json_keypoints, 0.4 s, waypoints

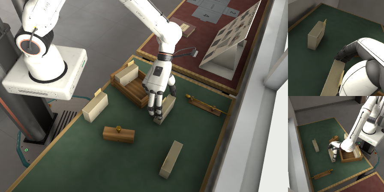R 617 -93 839, 28 -14 -95, -46 -89 -1, 118, tips 21 -1 177, 33 138 178, 9 138 178, -14 57 89, -30 56 80. Base. Camera 533 -635 1567, -2 62 -79, 99 11 7
{"arm": {"points": [582.8, -76.4, 952.3, 648.7, -32.3, 838.9, 585.2, -154.6, 838.2], "thumb": [21.2, -1.3, 177.2], "index": [33.3, 137.6, 178.2], "middle": [8.9, 138.2, 177.9], "ring": [-13.5, 56.8, 88.9], "little": [-29.6, 56.1, 79.8]}, "base": [0.0, 0.0, 0.000]}

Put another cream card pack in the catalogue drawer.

{"arm": {"points": [558.8, -57.6, 1010.2, 623.4, -20.5, 897.8, 564.0, -128.5, 895.6], "thumb": [22.4, 24.8, 178.6], "index": [32.4, 122.1, 179.9], "middle": [8.9, 125.9, 177.9], "ring": [-14.1, 57.8, 83.4], "little": [-29.7, 57.5, 75.5]}, "base": [-0.1, -0.1, 0.000]}
